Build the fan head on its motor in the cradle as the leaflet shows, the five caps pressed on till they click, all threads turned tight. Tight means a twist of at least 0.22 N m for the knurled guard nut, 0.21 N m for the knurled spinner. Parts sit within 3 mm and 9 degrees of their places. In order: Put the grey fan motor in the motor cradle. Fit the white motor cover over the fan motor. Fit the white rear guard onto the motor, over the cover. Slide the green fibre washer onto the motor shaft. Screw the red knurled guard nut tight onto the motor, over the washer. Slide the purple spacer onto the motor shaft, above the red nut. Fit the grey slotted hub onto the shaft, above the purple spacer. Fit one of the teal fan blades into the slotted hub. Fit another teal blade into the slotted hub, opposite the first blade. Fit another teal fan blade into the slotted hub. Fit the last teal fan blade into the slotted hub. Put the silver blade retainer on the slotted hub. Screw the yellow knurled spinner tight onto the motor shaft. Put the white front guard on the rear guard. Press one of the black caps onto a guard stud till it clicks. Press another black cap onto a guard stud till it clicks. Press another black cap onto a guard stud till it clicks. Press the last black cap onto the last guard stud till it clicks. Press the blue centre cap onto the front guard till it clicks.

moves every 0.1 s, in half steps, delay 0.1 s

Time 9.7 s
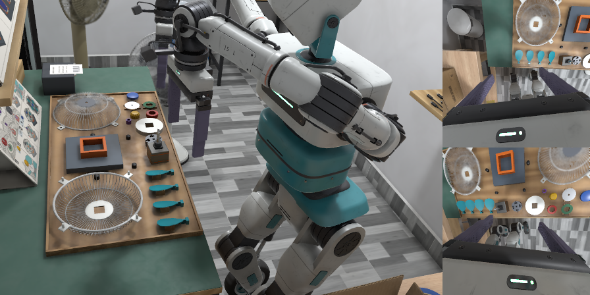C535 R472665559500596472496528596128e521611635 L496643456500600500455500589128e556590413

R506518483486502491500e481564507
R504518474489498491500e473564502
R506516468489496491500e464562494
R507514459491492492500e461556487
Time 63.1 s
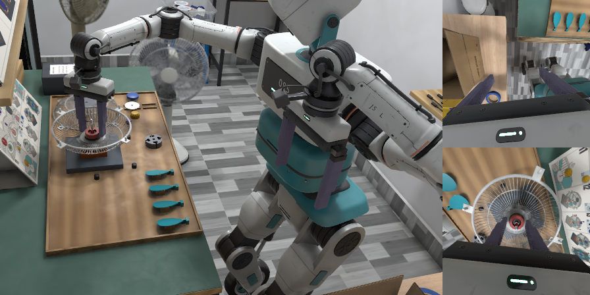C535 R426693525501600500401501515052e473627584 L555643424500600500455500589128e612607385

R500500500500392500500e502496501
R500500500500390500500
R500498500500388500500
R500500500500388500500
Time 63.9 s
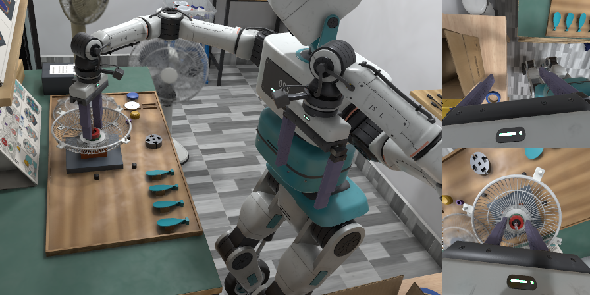C535 R426693526500600501493501400052e473628584 L555643424500600500455500589128e612607385

R500500500500388500500
R500500500500388500500e500496500
R500500500500390500500
R500500500500390500500
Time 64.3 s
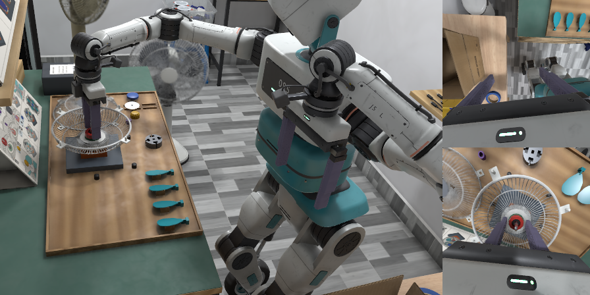C535 R426693526500600500577501436052e474627584 L555643424500600500455500589128e612607385

R500500500500388500500
R500500500500388500500
R500500500501390498500
R500500500501394498500
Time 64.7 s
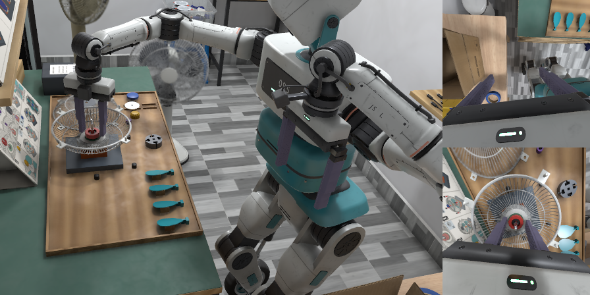C535 R426693526499600500600501504052e473628584 L555643424500600500455500589128e612607385

R500500500500412500500
R500500500500436500460
R500500500500466500460
R500500500500488500460
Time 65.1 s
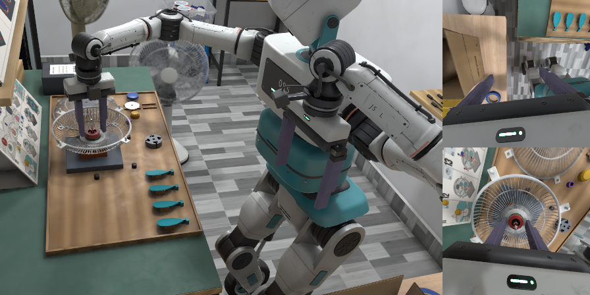C535 R426693526500600500581500558052e473629584 L555643424500600500455500589128e612607385

hold
R500500500500500500460
R502502501501502498490
R502502501501504498490
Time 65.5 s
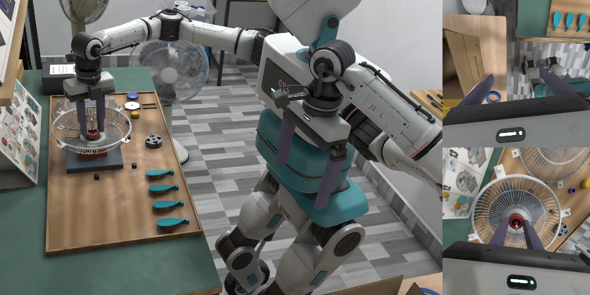C535 R426693525499600500580500560041e473629584 L555643424500600500455500589128e612607385

R502500501500524500490
R502502501500548500500e502492504
R502502501500578500500
R502502501500600500500
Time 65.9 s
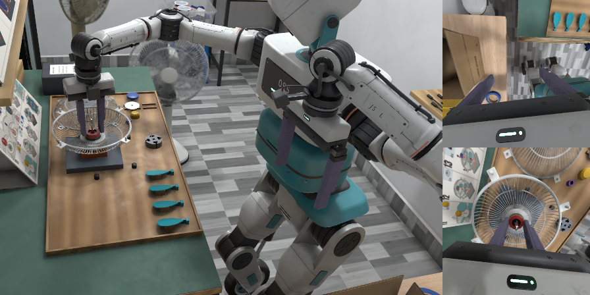C535 R426693525500600500592500538041e473628584 L555643424500600500455500589128e612607385

R502502501500610500500
R502502501500612500500
R502502501500614500500
R502502501500614500500
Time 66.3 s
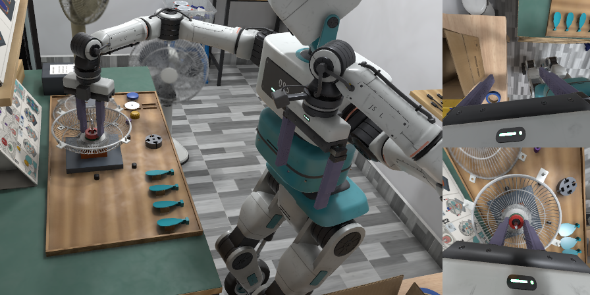C535 R426693525500600500591500459041e473628584 L555643424500600500455500589128e612607385

R502502501500612500500
R502502501500612500500
R502502501500614500500e500492500
R502500501500614500500
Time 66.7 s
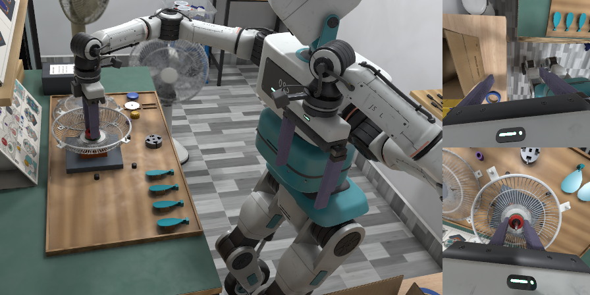C535 R426694525500600500521500402041e473627584 L555643424500600500455500589128e612607385

R502500501500612500500
R502500501500612500500
R502500501500612500500
R502500501500612500500
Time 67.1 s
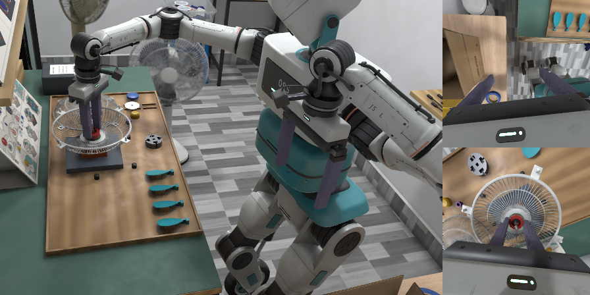C535 R426694525500600500450500413041e474627584 L555643424500600500455500589128e612607385

R502500501500612500500
R502500501500612500500
R502500501500612500500e500496500
R502500501500608500500
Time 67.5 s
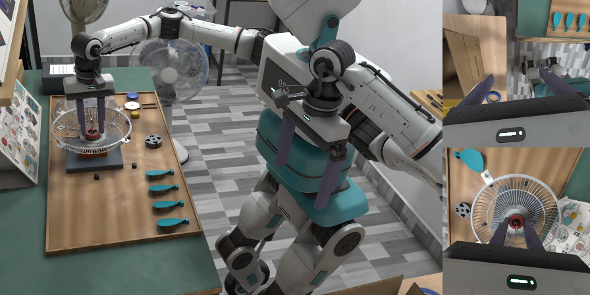C535 R426694525500600500402500479041e474627584 L555643424500600500455500589128e612607385

R502500501500590500500
R502500501500564500500
R502500501500534500500
R502500501500512500500
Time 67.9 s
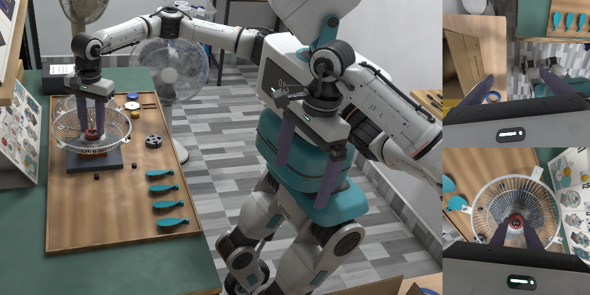C535 R426694525500600500407500538041e474627584 L555643424500600500455500589128e612607385

hold
hold
R502500501500500500511
hold
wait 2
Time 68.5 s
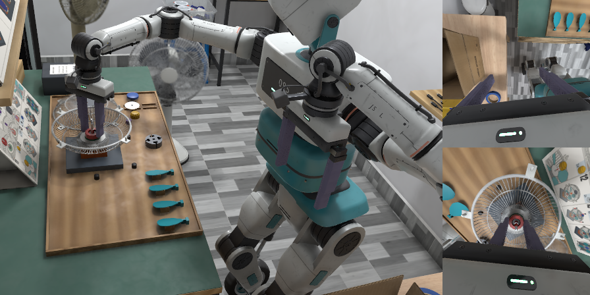C535 R426694525500600500408500539041e474627584 L555643424500600500455500589128e612607385

hold
hold
R498500499500486500500
R498500499500464500500
